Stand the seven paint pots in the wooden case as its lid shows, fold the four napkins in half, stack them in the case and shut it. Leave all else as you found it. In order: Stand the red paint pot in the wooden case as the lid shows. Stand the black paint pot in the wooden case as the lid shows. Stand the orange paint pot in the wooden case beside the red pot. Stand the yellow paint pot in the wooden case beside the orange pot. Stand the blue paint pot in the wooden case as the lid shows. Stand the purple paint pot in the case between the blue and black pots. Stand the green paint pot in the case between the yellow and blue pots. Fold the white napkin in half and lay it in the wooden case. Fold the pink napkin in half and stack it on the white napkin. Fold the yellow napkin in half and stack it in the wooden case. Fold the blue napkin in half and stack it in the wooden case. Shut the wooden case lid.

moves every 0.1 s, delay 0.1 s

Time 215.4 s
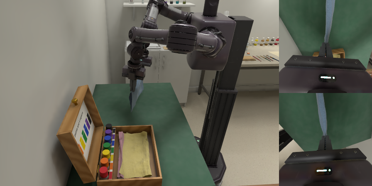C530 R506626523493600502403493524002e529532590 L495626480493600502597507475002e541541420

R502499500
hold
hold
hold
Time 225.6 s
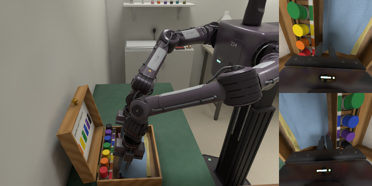C530 R485660429474597498404474495014e539562489 L487660385474597499596526505027e570558368

hold
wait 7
L501498502
hold
hold
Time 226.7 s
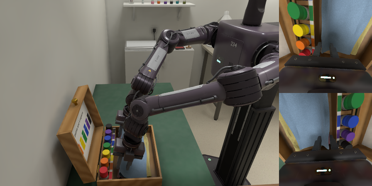C530 R485660429474597498404474495028e539562489 L487660385474597499596526505028e570558368

hold
R501492502 L501493501
R500485502 L500485501
R499480502 L499479501e498488504
R500478502500500500503 L499478501500500500503e498489504
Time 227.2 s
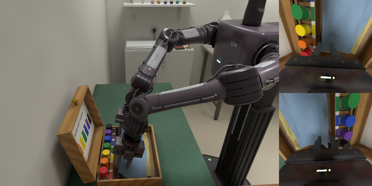C530 R484657430474597498404474495028e538560490 L487657385474597499596526505028e571557368

R502478504 L500478501
R504480507500500499505 L500479500500499500505
R511483514 L500480500501497501500
R518485522500500498500 L501482502502495502503
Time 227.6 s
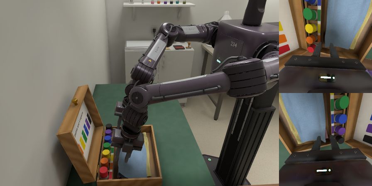C530 R485648431474597499403474495033e537554493 L486648385474597499596526506031e572552368

R523485528500500496500 L502482502502493502500
R526486531500501496505 L502482500502493502503
R527487532500501496500 L501481500502493503500
R528487533500500496500 L502482500502493503500
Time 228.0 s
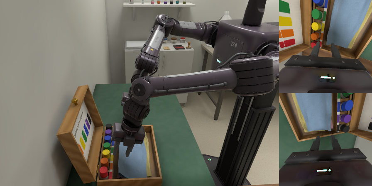C530 R494642442478598499402478495038e534547508 L486641385471596499595529515037e575549365

R527487532500500496500 L502482500502493503500
R527488532501501496505e502489530 L501481500503493503505
R527487531501501496500 L501482501503493502500e503493499
R527487532500500496500 L502483500502493502500
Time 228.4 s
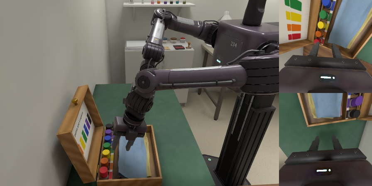C530 R505637456484599499401484496043e533541524 L487633384467594499591532527042e578547362

R526488531500500496500 L502482500502493503500
R524489528500501496503e508490525 L502484501502493502503
R519491521500501497500 L501487500502495502500
R512494514501500498500 L501492500501497501500
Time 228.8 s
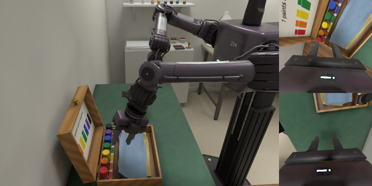C530 R516631469489599499401489496046e536537538 L487625384464593499586534538045e581544360

R506497507
R502499502500500499500
hold
R501499501
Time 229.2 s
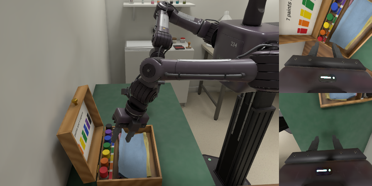C530 R519630473491600500400491496046e537536542 L487624384463593499585535540045e581543360

L502498501
L500495503501497501500
L497491505503494502500
L494486508505491503500
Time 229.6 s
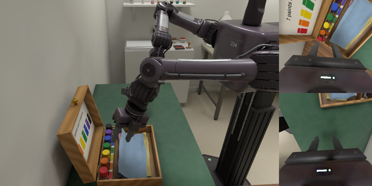C530 R519630473491600500400491496046e537536542 L487623384462593498584535542045e581543360

L491481510507488503500
L490478512507486504500
L490477512507485504500
L489477512508485504500
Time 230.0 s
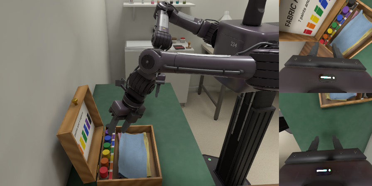C530 R519630473491600500400491496046e537536542 L483615388458591500573534559045e581543361

L489477512508485504500
L489477512508485504500e493494510
L489476512508485504500
L489476512507485505500
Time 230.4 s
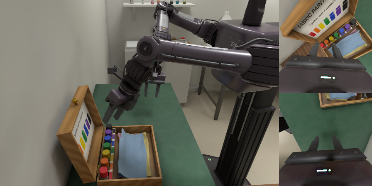C530 R519630473491600500400491496046e537536542 L477606393452588500555529578045e579541363

L489478512507485505503
L487479511508485504500
L485481511508485504500
L480485511508486504500
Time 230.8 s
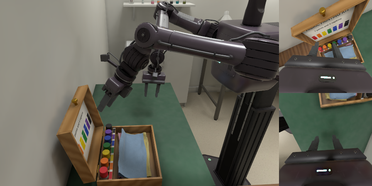C530 R519630473491600500400491496046e537536542 L471596398447585499534522591045e576539367

L476489510509486504500
L473491510509486504500
L473491509509486504500
L474492509509487504500
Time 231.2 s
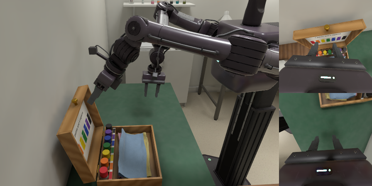C530 R519630473491600500400491496046e537536542 L460591402442582498512511599048e569539376

L476495507508488504500
L482501504505493503500
L488506502
L491510499500499501500
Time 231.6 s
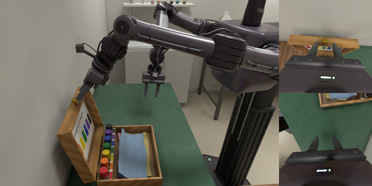C530 R519630473491600499400491496046e537536542 L449589405439579497495500600048e563542386

L492512499
L493512500
L494510500
L497505500
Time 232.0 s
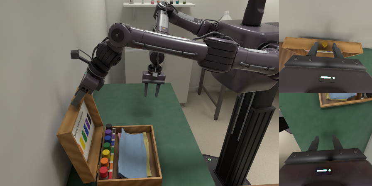C530 R519630473491600499400491496046e537536542 L445595405439579496494500600048e561545391

hold
hold
hold
hold
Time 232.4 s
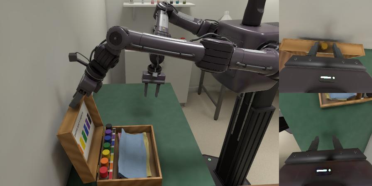C530 R519630473491600499400491496046e537536542 L443596405438579496494500600048e560546393

hold
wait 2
L504500500
L504501499
hold
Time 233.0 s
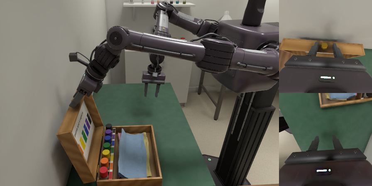C530 R519630473491600499400491496046e537536542 L444596405438579497494500600048e560546392

hold
hold
L502499499500500500493
L501499498
hold
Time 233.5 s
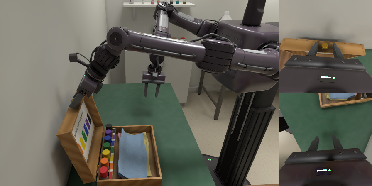C530 R519630473491600499400491496046e537536542 L443596404438579497494500600048e560546392

L502499500500501500493
L503499500500501500493
L503499500500500500493
L503500500500499500493
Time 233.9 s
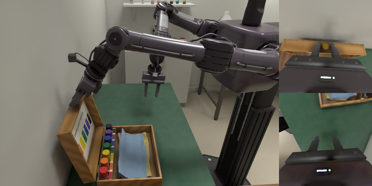C530 R519630473491600499400491496046e537536542 L443596404438579497495500600034e560546393

L503500500500500500493
L503500500500500500493
L502499500500500500493
hold
